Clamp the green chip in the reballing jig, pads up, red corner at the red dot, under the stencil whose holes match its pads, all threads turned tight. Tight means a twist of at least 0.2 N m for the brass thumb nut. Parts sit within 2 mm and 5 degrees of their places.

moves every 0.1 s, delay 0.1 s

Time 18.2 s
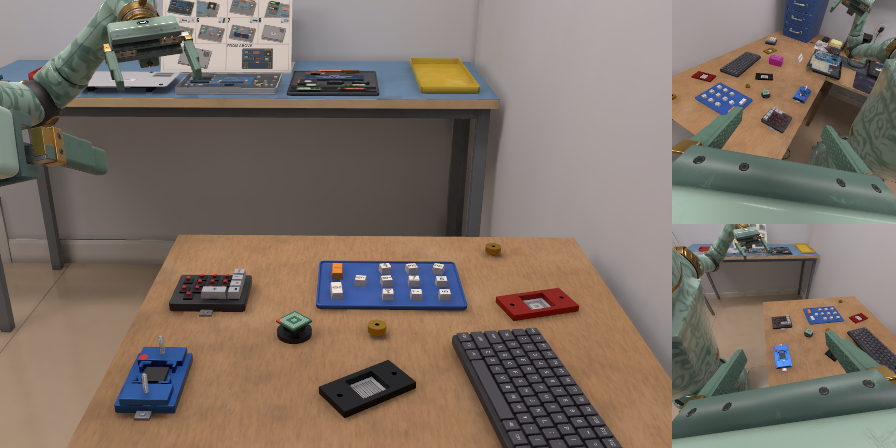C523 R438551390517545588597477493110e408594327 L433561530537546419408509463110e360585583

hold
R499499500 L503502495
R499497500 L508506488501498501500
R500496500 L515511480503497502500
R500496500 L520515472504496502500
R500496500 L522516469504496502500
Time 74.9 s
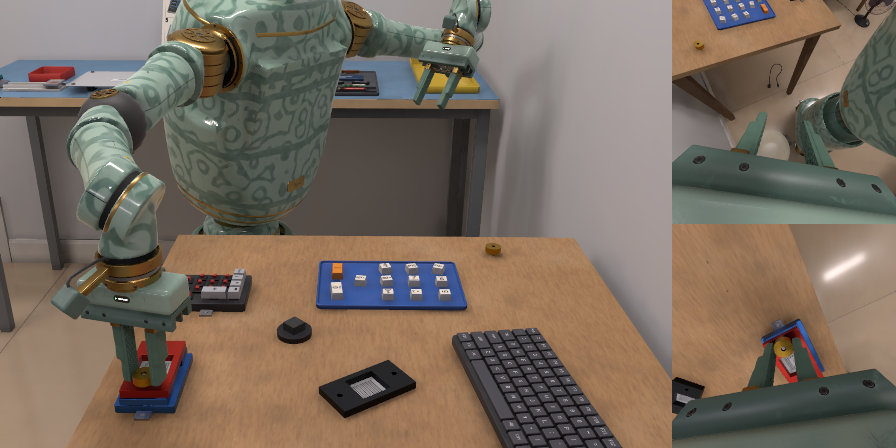C523 R447623422502600500412502547024e424568491 L548591609459576450423500563047e574579703

R498499499499552499500
R498499499499553499500
R497499500499553500500
R497499500499552500500
R497498500498552500500
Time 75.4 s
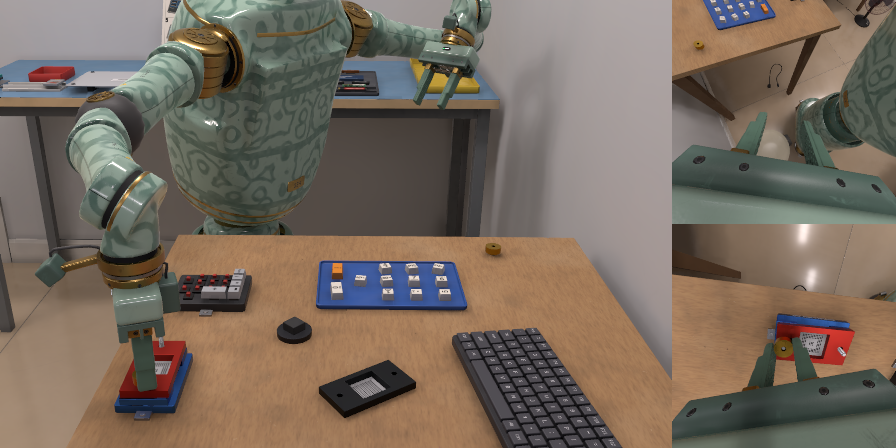C523 R448623421502600498488502599024e423569491 L549591609459576450423500563047e574579703

R497498500498552500500
R497498501499552500500
R497498501499552500500
R497498501499549500500
R498498501499538500500
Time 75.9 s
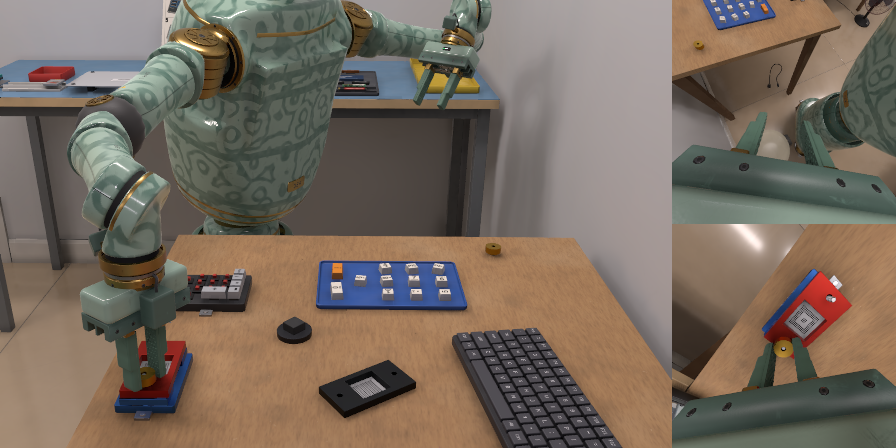C523 R448623421500600498575501567024e424570491 L548591609459576450423500563047e574579703

R498498501499525500500
R498498501499512500500
R498498501500504501500
hold
hold
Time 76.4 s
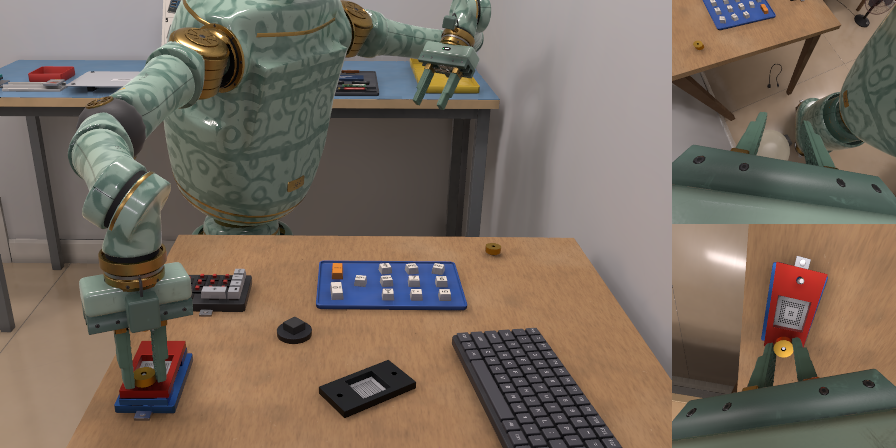C523 R447623421500600497592501540024e424570491 L548591609459576450423500563047e574579703

R498498501500499501511
R498499502501493501500
R499499503503483500500
R500500502503469500500
R500500501501456501500
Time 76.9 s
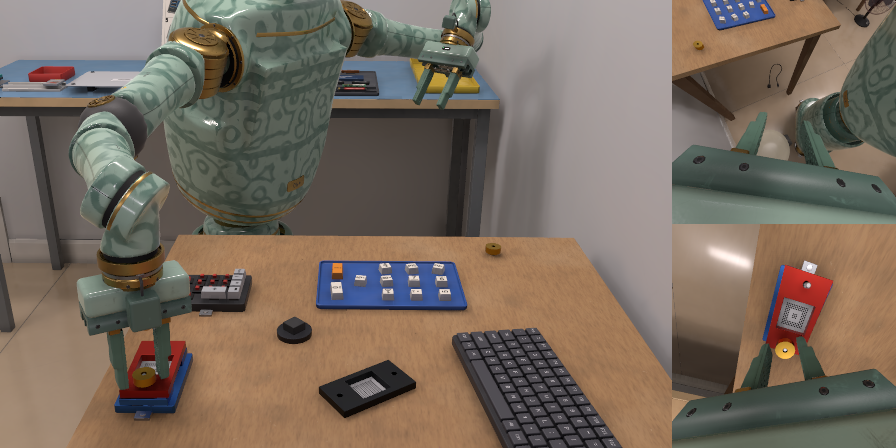C523 R447623421500600500583500556035e425570491 L548591609459576450423501563047e574579703

R500499501500449501500
R499499500501446500500
R500500500501445500500
R500500500501445501500
R499499501501445501500
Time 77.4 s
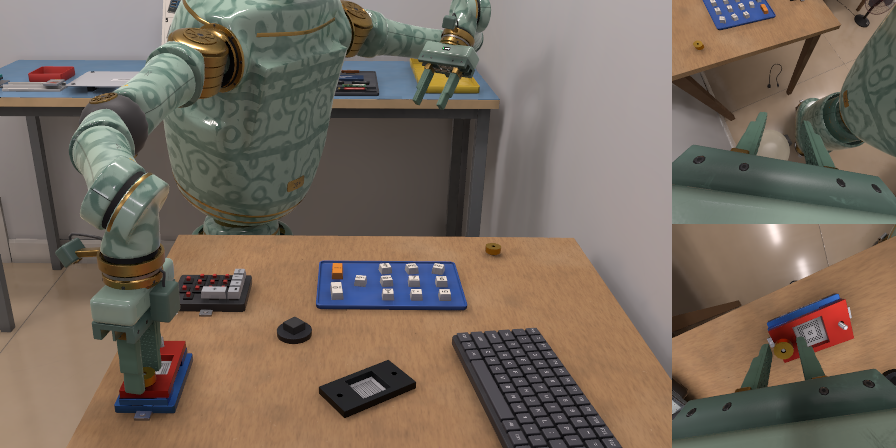C523 R447623421500600499500501600035e425569491 L548591609459576450423500563047e574579703

R500499500501445500500
R500499500501445500500
R500499500501444501500
R499499500501445501500
R500499501501445500500
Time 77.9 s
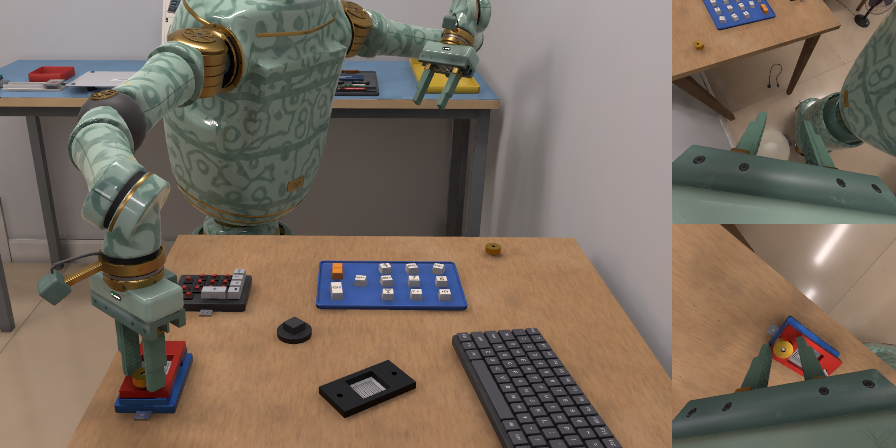C523 R447623421499600499413500550035e425568490 L548591609459576450423500563047e574579703

R500499501501445500500
R499500500501445500500
R499500500502445500500
R500499500502445500500
R500499500501445500500
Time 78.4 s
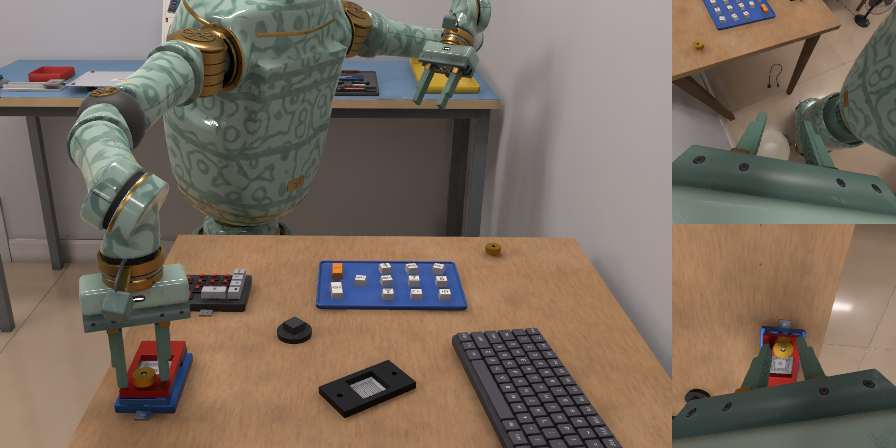C523 R447623421500600500413500451035e425567490 L548591609459576450423500563047e574579703

R500499500501445500500
R499499501501445500500
R500499501501445500500
R500499500501445500500
R499500500501445500500
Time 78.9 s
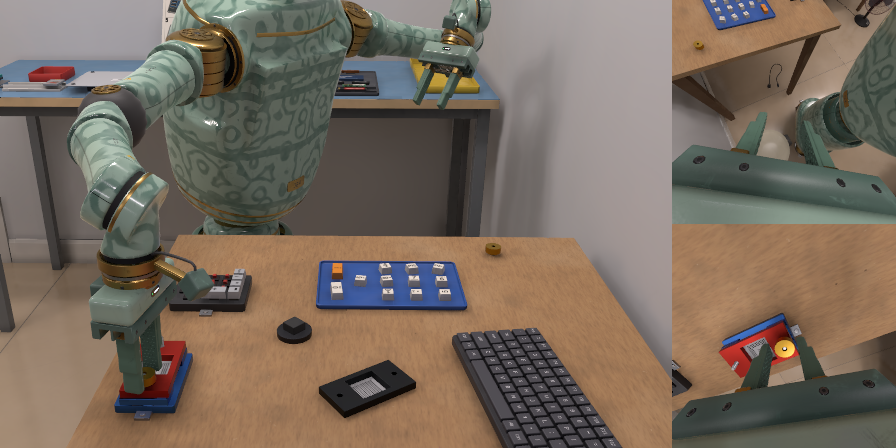C523 R447623421500600500497500400035e425566490 L548591609459576450423500563047e574579703

R499500500501445500500
R499499500501446501500
R500499500501455501500
R500499501501468500481
R500499501500493500500
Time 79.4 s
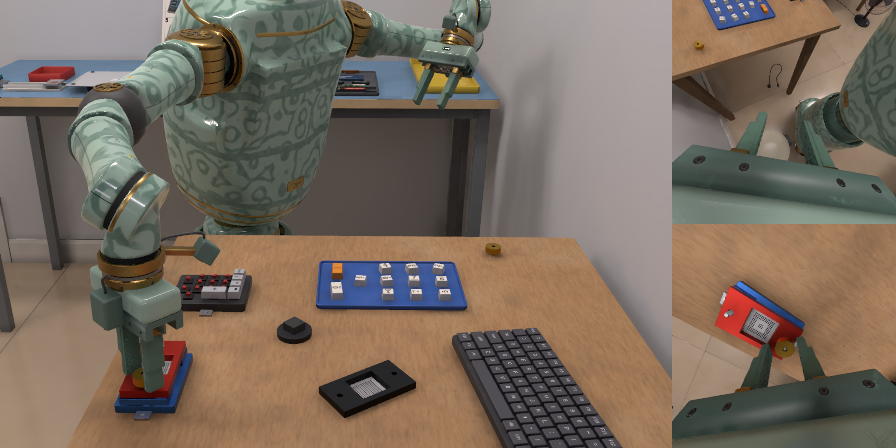C523 R447623421499600500578501438035e425566490 L548591609459576450423500563047e574579703

R500499500500518500500
R499500501500538500500
R499500501499549500500
R499499501499554500500
R499499501499555499500
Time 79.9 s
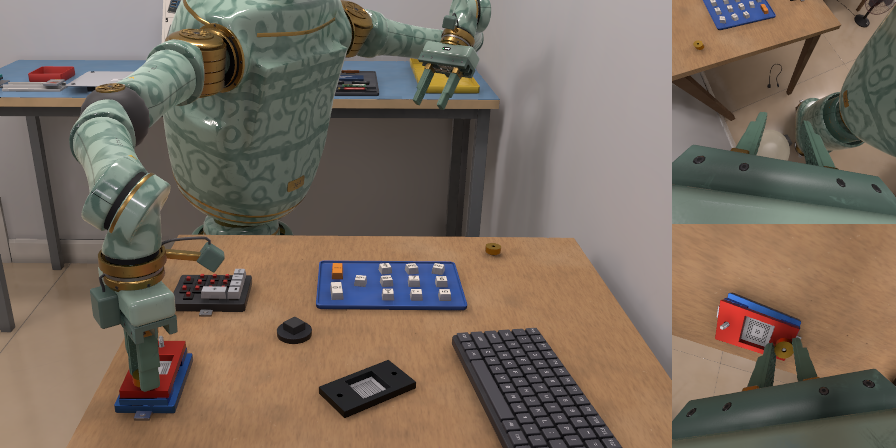C523 R447623421499600500537501407024e426566490 L548591609459576450423500563047e574579703

R499499501499555499500
R499499501499555499500
R499499501499556500500
R499499501499555500500
R499499500499555500500
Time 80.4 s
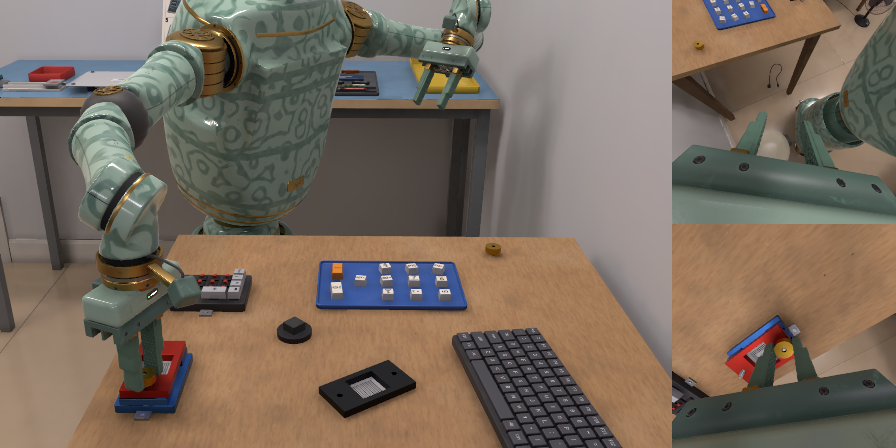C523 R447623421501600500440501420024e425567490 L548591609459576450423500563047e574579703

R499499500499555500500
R499499500498555500500
R499499500498555499500
R499499500499554499500
R499499500500554499500
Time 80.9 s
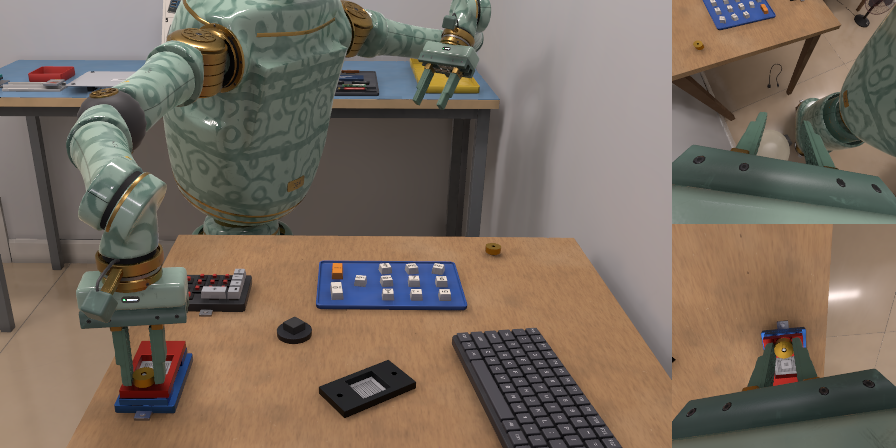C523 R447623421502600499401502510024e424568491 L548591609459576450423500563047e574579703

R500499500499555499500
R500499500499555499500
R499499500498554499500
R499499500498554499500
R499499500498554499500
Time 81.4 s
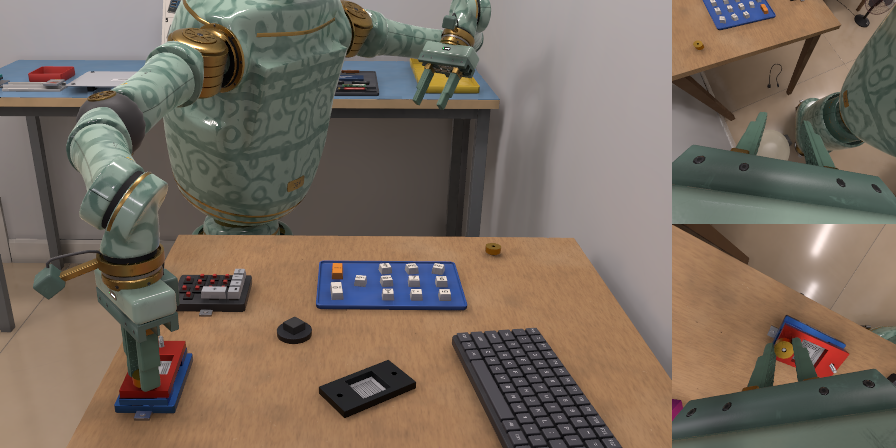C523 R447623421501600498457502590024e423569491 L548591609459576450423500563047e574579703

R499499500499555499500
R499499500499555499500
R499499500498554500500
R499499500498553500500
R499499500499550500500
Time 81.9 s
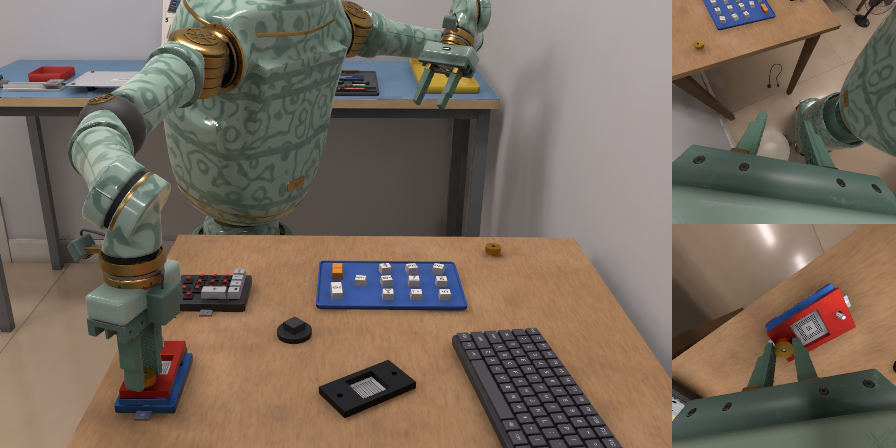C523 R447623421499600498554502584024e424570491 L548591609459576450423500563047e574579703

R499499500499539500500
R499499500499525500500
R499499500499512500500
R499499500499504500500
hold
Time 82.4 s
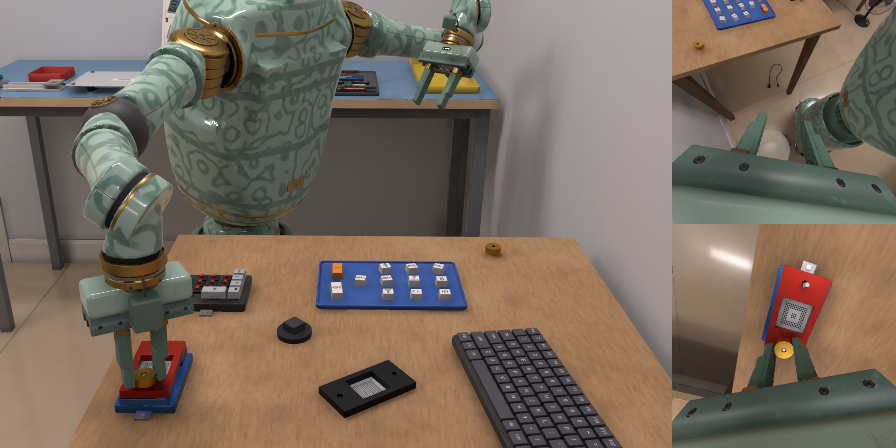C523 R447623421499600499589502546024e425570491 L548591609459576450423500563047e574579703

hold
R499499500500499501511
R499500500501493500500
R500501501501484499500
R501501501501469499500
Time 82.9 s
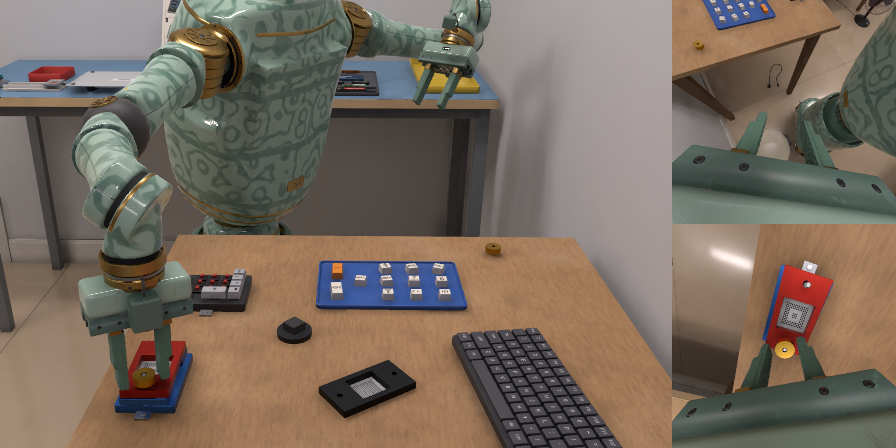C523 R447623421499600500585501552035e425570491 L548591609459576450423500563047e574579703

R500500500501456500500
R500499500501450500500
R500499500501447500500
R499499500501446500500
R499499500501446501500
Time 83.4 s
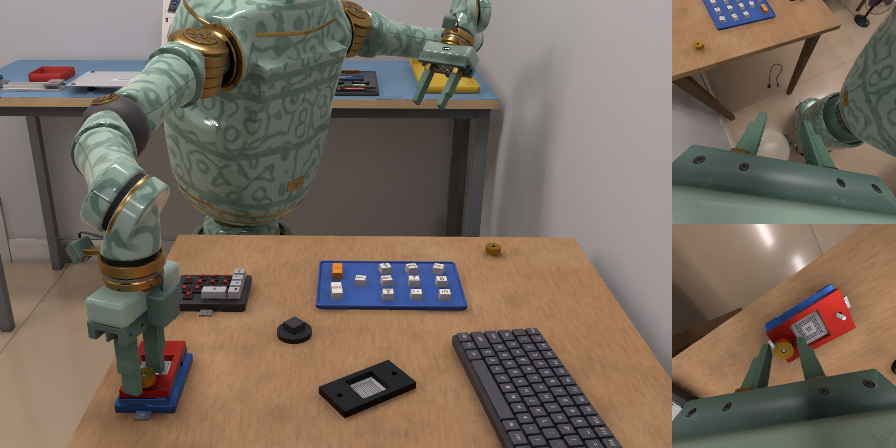C523 R447623421500600500516500599035e425569490 L548591609459576450423500563047e574579703

R500499501500446500500
R500500501500446500500
R499500500501447500500
R500499500501447500500
R501499500500446500500
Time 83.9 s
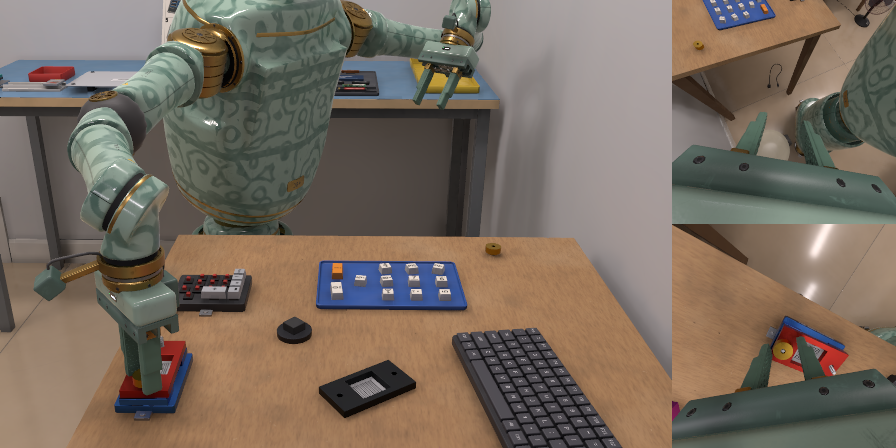C523 R447623421500600500425500566035e425568490 L548591609459576450423500563047e574579703

R500499500500446500500
R500499500501446500500
R500499500501446501500
R500499501501446501500
R500499501501446500500
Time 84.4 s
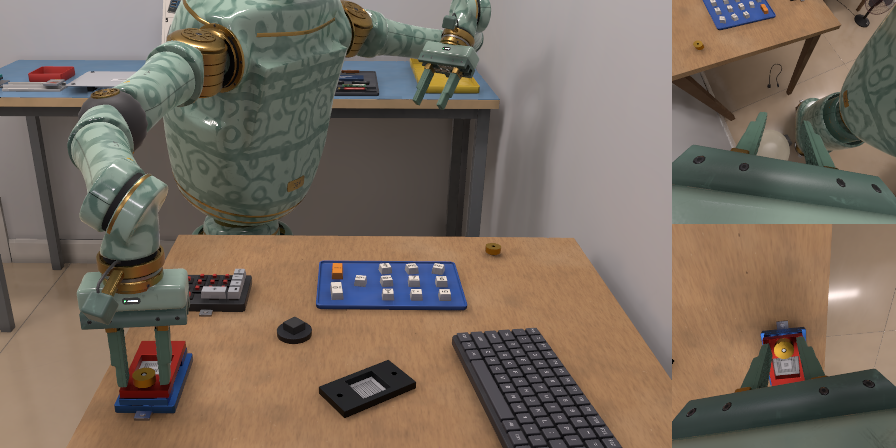C523 R447623421500600499404500471035e425567490 L548591609459576450423500563047e574579703

R499500500501446500500
R499500500501446500500
R500499501501446500500
R500499501501446500500
R499499500501446500500
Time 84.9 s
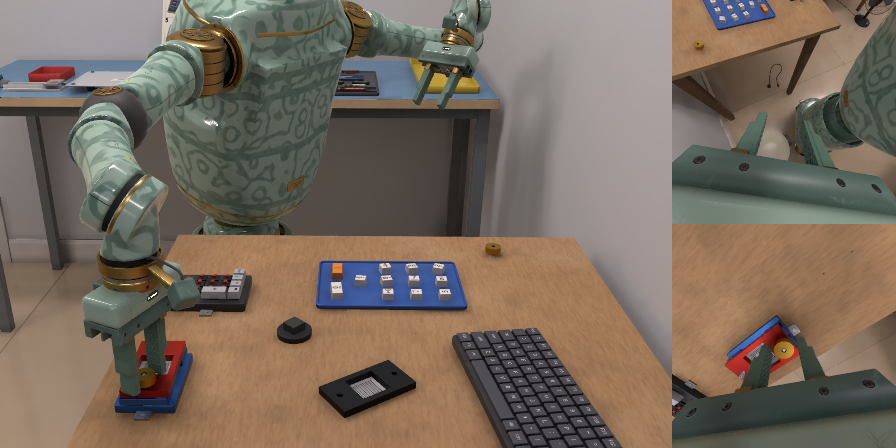C523 R447623421501600500475500403035e425567490 L548591609459576450423500563047e574579703

R499499500501448500500
R500499500501456500500
R500499500501469500481
R500500501500493500500
R499500501500518500500
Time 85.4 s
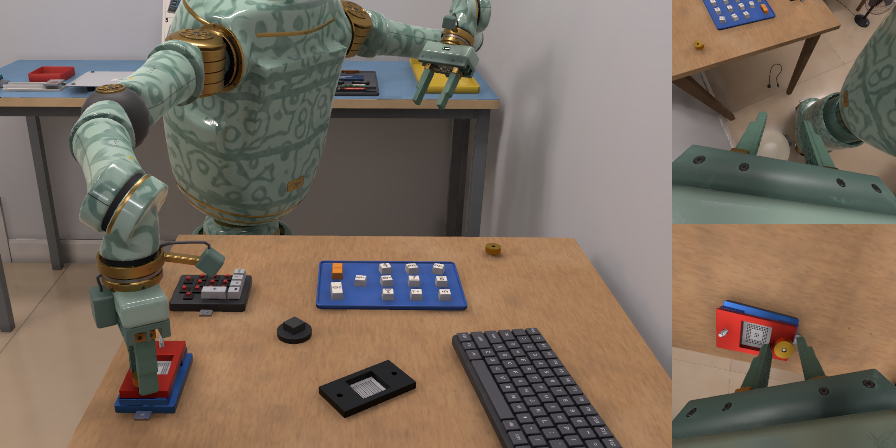C523 R447623421500600501548501412024e426566490 L548591609459576450423500563047e574579703

R499500501499538500500
R499500501499550500500
R499500500499554500500
R499500500499555499490
R499500500499555499500
